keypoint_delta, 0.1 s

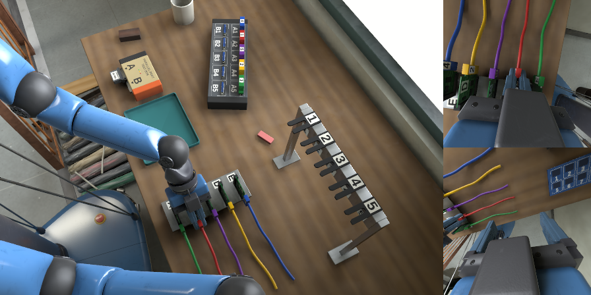R 20 784 41, 0 100 0, 29 0 -96, 94. L -69 926 262, 22 87 -45, -90 0 -43, 9. Base. Camera 966, -1 89 45, 100 1 0

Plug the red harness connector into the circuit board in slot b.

R500500500 L498500504508501505492501497 B500500500
